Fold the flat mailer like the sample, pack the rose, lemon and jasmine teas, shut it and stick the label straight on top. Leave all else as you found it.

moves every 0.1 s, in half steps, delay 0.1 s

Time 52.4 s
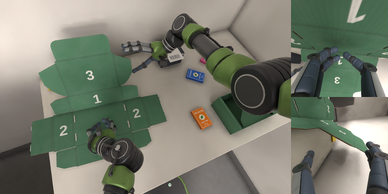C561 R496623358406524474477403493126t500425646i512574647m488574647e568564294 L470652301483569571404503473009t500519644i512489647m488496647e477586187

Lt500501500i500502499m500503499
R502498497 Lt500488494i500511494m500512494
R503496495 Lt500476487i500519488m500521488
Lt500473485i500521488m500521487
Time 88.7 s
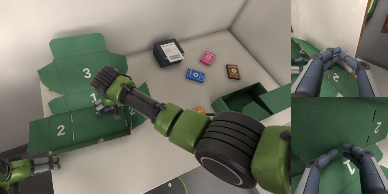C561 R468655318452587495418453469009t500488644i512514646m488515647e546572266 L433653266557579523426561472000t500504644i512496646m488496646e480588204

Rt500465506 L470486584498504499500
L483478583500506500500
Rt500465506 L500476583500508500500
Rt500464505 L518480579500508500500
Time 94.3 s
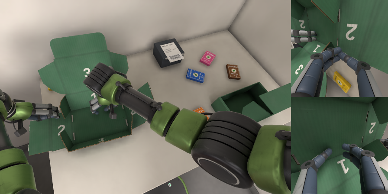C561 R465651316453588495417454469036t500461650i512514646m488515647e545572265 L421649308559577525426564480000t500505644i512496646m488496646e457580232

Rt500497500 L500498497
Rt500521498
Rt500527496 Lt500499500
R501498498t500522496
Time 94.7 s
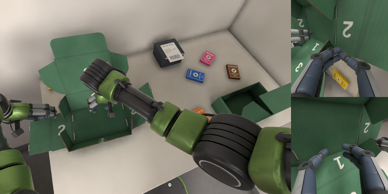C561 R465647316452588495417453469025t500473648i512514646m488515647e545573264 L421649308558577526425563481000t500505644i512496646m488497646e457580232

Rt500511497
R503498500t500505499
hold
L505498496
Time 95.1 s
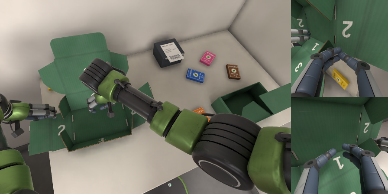C561 R465647316453588495417453469014t500484646i512514646m488515647e546573264 L421649308558577526425563481000t500505644i512496646m488496646e457580232

hold
L505498496
hold
hold
hold
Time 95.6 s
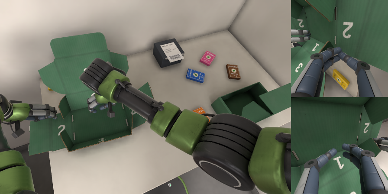C561 R465647316453588495417453469013t500484646i512514646m488515647e546573264 L421649308558577526425563481000t500505644i512496646m488496646e457580231

R505478496t500492500i500508500m500507500 L502450490t500505503i500494502m500495502
R509456494 L499402477t500531508i500469507m500469507
R513440495m500506500 L491374454t500552506i500452506m500442504
R516434494 L481376430t500557499i500448501m500439498
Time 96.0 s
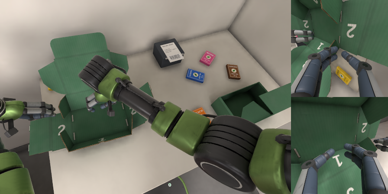C561 R466641316453588495417453469027t500477646i512521646m488521647e547574262 L421637305558577526425563481046t500532652i512470653m488468653e459582228

R521436495500502503500 L470386410t500543493i500456494m500458493
R526438494499502504500 L463402410501496496500
R531442495498504506500 L468432455506470492500t500510497m500492497
R535444495497504508500 L475466512510442485500
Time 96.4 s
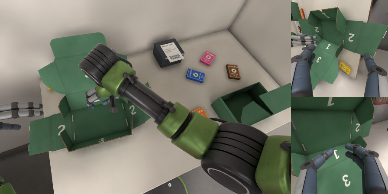C561 R469631315451587495418452470028t500477646i512522646m488522647e552577260 L415619292558576530427564478126t500574645i512428647m488427647e459583223

R542450496496506509500 L479488551511422481500
R551458497498508510500 L475494566513414478500
R557462496498510513500 L468494563512410476500
R558466494498510513500 L461494556513408475500
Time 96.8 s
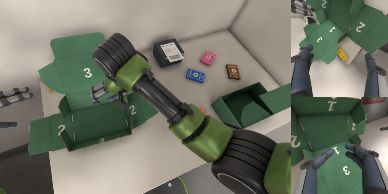C561 R477623314445584496419446475028t500477646i512522646m488522647e559580257 L410618303544566561453574453126t500575646i512427647m488426647e459583222

R561470497497508515500 L455496547510408473500
R562474499495508514500 L451498539509408470500
R565478502495506514500 L448500529507410469500
R565480505497506515500 L446502521507410466500
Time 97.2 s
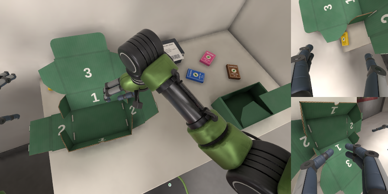C561 R486618314439579498423440479029t500477646i512522646m488522647e566583254 L402617310520558579490581443126t500575646i512427647m488426647e459583221

R566486507498504513500 L448506512505410465500
R568494511498502513500 L449510503505410462500
R567498513498500513500 L450516494502410460500
R567500516498500513500 L453520487500412458500
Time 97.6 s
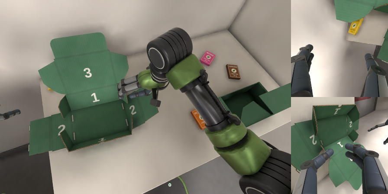C561 R498616316432573497428433482029t500477646i512522646m488522647e575586249 L391619312484555582542579455126t500575646i512427647m488426647e459584220

R566502517498500513500 L461524480500412456500
R566506517498500513500 L467528474498412454500
R566508517498500513500 L475532465497412452500
R564510516498498513500 L483534461497414449500
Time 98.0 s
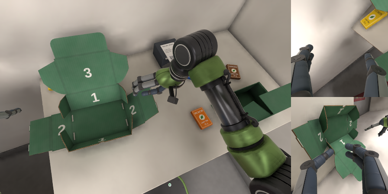C561 R509617319427568496434427483029t500477646i512522646m488522647e580587246 L384624308461564566577562486126t500575646i512427647m488426647e460584220

R563516515498498513500 L493538458495416448500
R560526513498498516500 L503540458495416445500
R558534512497500518500 L513540458493418444500
R555538512497500518500 L523538457492418443500
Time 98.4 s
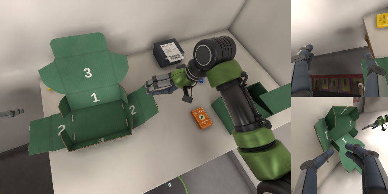C561 R519621322421561494441421483029t500477646i512522646m488522647e584587243 L383631301456579543590534528126t500575646i512427647m488426647e460584219

R549544510496498517500 L533536460491420440500
R541550507496498517500 L543534464491420437500
R535556505495498518500 L552530468490422434500
R529560504496500519500 L560526471490424434500
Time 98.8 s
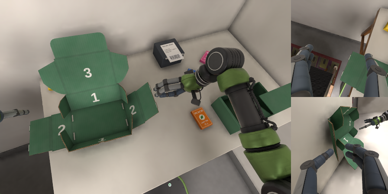C561 R526629323415552492450415485029t500477646i512522646m488522647e585587241 L390638294474594520574506567126t500575646i512427647m488426647e460584219

R519562501496500519500 L566518476488426433500
R508562496496500519500 L572512482488426430500
R497564493495498518500 L576504490488428428500
R493562493496498517500 L577496495486428426500
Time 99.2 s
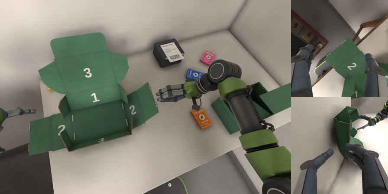C561 R528640323409541490460409487029t500477646i512522646m488522647e586587242 L402641290508599509537489592126t500575646i512427647m488426647e461584218

R495544497 L575486504485430424500
R498522496498500506500 L576478510484432422500
L573468517485434421500
L567464520485440424500
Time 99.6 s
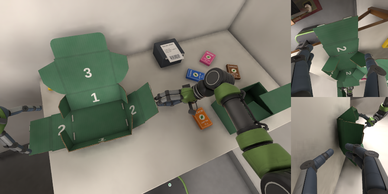C561 R527645323407536489465407489029t500477646i512522646m488522647e586587244 L416638292547587511492492599126t500575646i512427647m488426647e461584218

L545470517490458444500
hold
L508494503500492490500
L503498500
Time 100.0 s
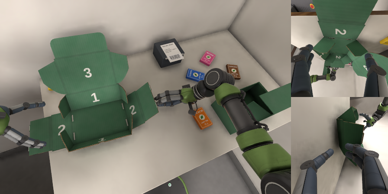C561 R527645323407536489465407489029t500477646i512522646m488522647e586587244 L422634294564574518472500596126t500575646i512427647m488426647e461584217

hold
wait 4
L501498496
hold
hold
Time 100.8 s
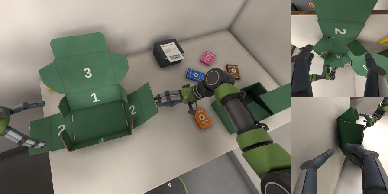C561 R527645323407536489465407489029t500477646i512522646m488522647e586587244 L422634294564574519472500596126t500575646i512427647m488426647e461585217

hold
hold
Lt500505498i500495498m500496498
Lt500514492i500485492m500486492
Lt500522486i500477486m500477486
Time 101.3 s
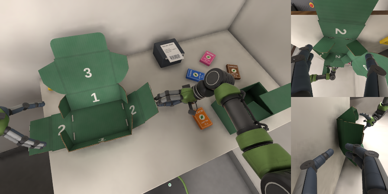C561 R527645323407536489465407489029t500477646i512522646m488522647e586587244 L422634294564574519472500596126t500581643i512421645m488421644e461585217

Lt500522484i500477484m500477484
Lt500515488i500484488
Lm500492494
hold
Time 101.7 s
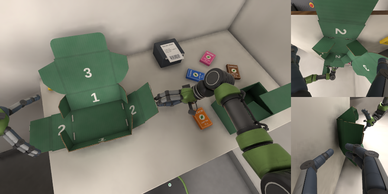C561 R527645323407536489465407489029t500477646i512522646m488522647e586587244 L422634294564574519472500596126t500602627i512399629m488399630e461585217

hold
R505502503 L518520505500498500500
R507506510 L535544510
R506508512500498500500 L544562511497498500500
R500510510 L541566512496498499500
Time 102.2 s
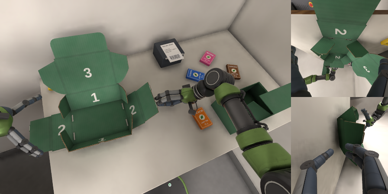C561 R528646324407536489465407489029t500477646i512522646m488522647e585587246 L425638295564574519471500596126t500603627i512399629m488398629e463585217

R493510503 L539572510494498498500
R487510498 L540574509494500498500
R483508496 L537568507496500499500
R482506495 L531558505
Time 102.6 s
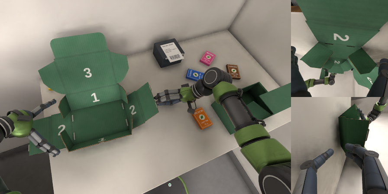C561 R527647325408536488465407489029t500477646i512522646m488522647e585587247 L431649297565574517471503596126t500603627i512399629m488398629e464585217

R483506493 L522542503
R483506493 L516526502
hold
hold
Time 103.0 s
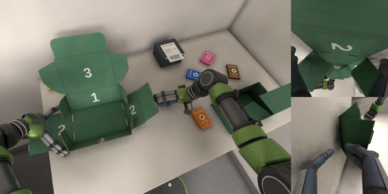C561 R523649324408536488465407488029t500477646i512522646m488522647e584587247 L435658298565574516471504596126t500603627i512399629m488398629e464585218

L503500500
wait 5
R501498498
hold
hold
R481498492t500492500i500508500m500508500
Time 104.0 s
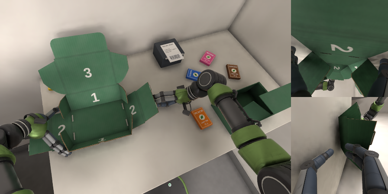C561 R523649324408536488465407488029t500477646i512522646m488522647e584587247 L436659298565574517471504595126t500603627i512399629m488398629e465585218

R463498486t500484500i500517500m500517500
R457492484499498504500t500477500i500523500m500524500
R465486487499498509500t500479500i500521500m500521500
R471480489499498512500m500513499
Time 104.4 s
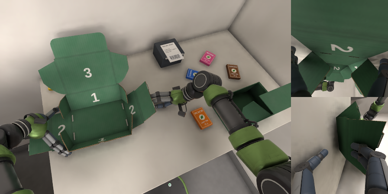C561 R516648322407534487467406488070t500456646i512543647m488544647e584587247 L436659298565574517471504595126t500603627i512399629m488398629e465585218

R469480488499500512500t500491499
R465480487498500513500t500494499
R462480488498500513500t500497500
R460482487498500513500t500501500
